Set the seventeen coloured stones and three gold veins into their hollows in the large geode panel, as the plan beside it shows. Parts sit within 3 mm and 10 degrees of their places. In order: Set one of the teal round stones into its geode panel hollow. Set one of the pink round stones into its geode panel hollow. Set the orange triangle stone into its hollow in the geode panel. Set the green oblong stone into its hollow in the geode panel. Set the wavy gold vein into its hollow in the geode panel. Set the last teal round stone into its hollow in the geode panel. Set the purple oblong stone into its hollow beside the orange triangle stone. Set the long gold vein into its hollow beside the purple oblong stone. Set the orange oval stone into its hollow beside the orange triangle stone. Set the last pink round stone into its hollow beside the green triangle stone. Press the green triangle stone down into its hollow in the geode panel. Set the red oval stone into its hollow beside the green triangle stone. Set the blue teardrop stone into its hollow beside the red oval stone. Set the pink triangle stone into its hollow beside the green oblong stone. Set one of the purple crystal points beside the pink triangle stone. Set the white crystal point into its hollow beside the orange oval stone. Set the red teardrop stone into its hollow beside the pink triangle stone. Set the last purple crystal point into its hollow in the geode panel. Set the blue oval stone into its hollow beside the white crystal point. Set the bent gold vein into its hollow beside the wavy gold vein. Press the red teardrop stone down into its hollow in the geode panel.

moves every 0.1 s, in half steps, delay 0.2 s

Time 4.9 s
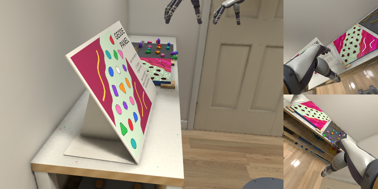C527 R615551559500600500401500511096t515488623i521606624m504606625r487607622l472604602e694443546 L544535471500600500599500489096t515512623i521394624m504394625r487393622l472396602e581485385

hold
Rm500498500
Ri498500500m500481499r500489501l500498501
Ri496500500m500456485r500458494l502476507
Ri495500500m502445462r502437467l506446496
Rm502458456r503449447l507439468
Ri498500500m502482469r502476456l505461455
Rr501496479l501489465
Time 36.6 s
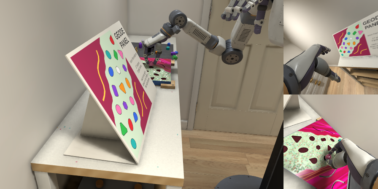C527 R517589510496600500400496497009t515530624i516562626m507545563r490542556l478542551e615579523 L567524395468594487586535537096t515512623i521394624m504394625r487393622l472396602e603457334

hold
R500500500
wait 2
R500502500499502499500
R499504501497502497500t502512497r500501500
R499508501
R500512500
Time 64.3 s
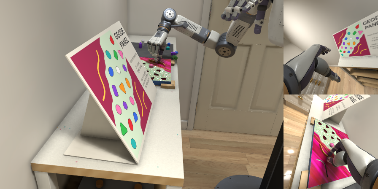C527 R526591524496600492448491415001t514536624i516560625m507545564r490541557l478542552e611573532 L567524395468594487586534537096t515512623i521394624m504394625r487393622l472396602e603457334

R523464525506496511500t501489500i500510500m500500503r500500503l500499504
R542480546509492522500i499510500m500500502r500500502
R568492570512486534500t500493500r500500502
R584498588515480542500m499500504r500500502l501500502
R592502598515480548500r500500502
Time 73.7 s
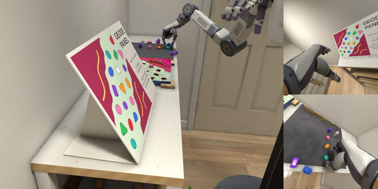C527 R546589599497600501409497541019t515523624i515571626m506544575r490540566l479539560e619573533 L567524395468594487586535537096t515512623i521394624m504394625r487393622l472396602e603457334

hold
R499502499500502500500
R497506500501506501500
R496514502501506501500
R497520500500506500500
R499524501
R500524500
R500518500
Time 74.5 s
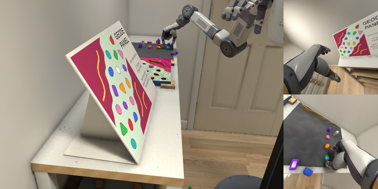C527 R546591599497600502410496544019t515523624i515571626m506544575r490540566l479539560e618574531 L567524395468594487586534537096t515512623i521394624m504394625r487393622l472396602e603457334

R500510500t500505500i500494500
hold
Rt500505500i500494500
Rt500504500i500494500
Rt500504500i500494500
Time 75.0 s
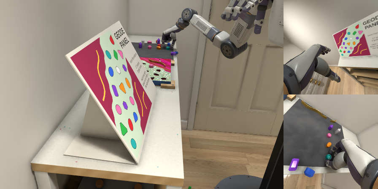C527 R546595599497600502411497545014t515527624i515567626m506544575r490540566l479539560e619575530 L567524395468594487586534537096t515512623i521394624m504394625r487393622l472396602e603457334

Rt500501500i500497499
Rt500505498i501493497m500500498r500500499l500500499
Rt501510497i502489496m500500497r500500497l500500497
R500498500t501512496i502488496
R500490500i502489497m500500497r500500497l501500497
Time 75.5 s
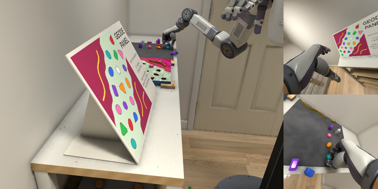C527 R546595599497600502411497545010t515528625i515563626m506544574r490540566l479539559e619575530 L567524395468594487586534537096t515512623i521394624m504394625r487393622l472396602e603457334

R500478500t501512497m500500497r500500497l501501498
R500460497m500500497l501501498e492496509
R498446487500498500500m500500497r500500497l500500498
R493454461500496500500
R490474430500494500500m500500497r500501497l500500498
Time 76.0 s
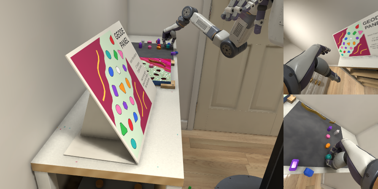C527 R546591599497600502411497545009t515529624i516562625m507544569r490540561l479540555e618574531 L567524395468594487586534537096t515512623i521394624m504394625r487393622l472396602e603457334

R484492394500490500500
R481496369499488499500m500500497r500501498l500501498
R479500353497488500500
R479500351497486500500m500500497r500501498
R479502351497486500500
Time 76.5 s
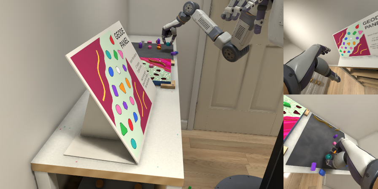C527 R543584579497600502408496539009t515529624i516562626m507544566r490541558l479540552e620578525 L567524395468594487586534537096t515512623i521394624m504394625r487393622l472396602e603457334

R479502351500486500500
R479500351500486500500m500501499r499502499l500501499e519514457
R478498352500486500500e528500488
R479500351497486500500e523496499
R481502352497486500500e510498504
